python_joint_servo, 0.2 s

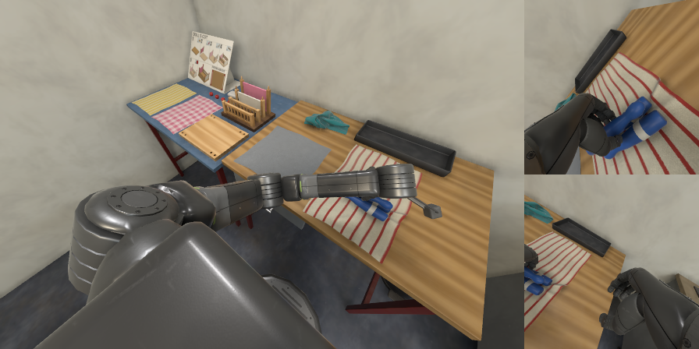R joints 70 64 -51 112 -113 78 -133, 498 -279 1023, 0 17 -99, 100 -1 0, 42, tips 15 18 124, 21 75 126, 4 75 126, -12 76 122, -27 78 109. L joints 52 4 -56 87 8 -95 46, 534 -8 851, 1 18 -98, -100 7 0, 21, tips 16 -26 125, 21 -61 126, 4 -62 126, -12 -62 121, -28 -57 109. Torso joints 281. Base. Head 40 49. Camera 76 48 1365, 46 42 -78, 64 -76 -3
right.servo_j([1.216, 1.109, -0.885, 1.961, -1.967, 1.363, -2.317])
right.gripper.move(0.042)
right.move_thumb(0.015, 0.018, 0.124)
right.move_index(0.021, 0.075, 0.126)
right.move_middle(0.004, 0.075, 0.126)
right.move_ring(-0.012, 0.076, 0.122)
right.move_little(-0.027, 0.078, 0.109)
left.servo_j([0.903, 0.065, -0.978, 1.525, 0.138, -1.662, 0.805])
left.gripper.move(0.021)
left.move_thumb(0.016, -0.026, 0.125)
left.move_index(0.021, -0.061, 0.126)
left.move_middle(0.004, -0.062, 0.126)
left.move_ring(-0.012, -0.062, 0.121)
left.move_little(-0.028, -0.057, 0.109)
torso.move(0.281)
base.move(0.000, 0.000, 0.000)
head.move(0.701, 0.863)

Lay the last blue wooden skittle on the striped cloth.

right.move_middle(0.004, 0.076, 0.126)
left.servo_j([0.901, 0.064, -0.979, 1.524, 0.135, -1.661, 0.807])
left.move_thumb(0.016, -0.025, 0.125)
left.move_index(0.021, -0.062, 0.126)
left.move_middle(0.004, -0.063, 0.126)
left.move_ring(-0.012, -0.063, 0.121)
left.move_little(-0.028, -0.058, 0.109)
